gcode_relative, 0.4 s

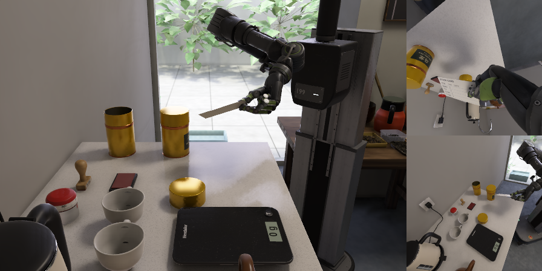R 463 -8 177, 94 -34 -4, 12 43 -89, 0, tips 16 42 113, 25 56 111, 8 53 114, -12 47 56, -25 44 52. Camera 1154 532 453, -65 -65 -39, -71 70 0

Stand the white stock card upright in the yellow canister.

G91 G1 X39.4 Y-66.6 Z55.2 A14.5 B-0.2 C-9.3 S0.0
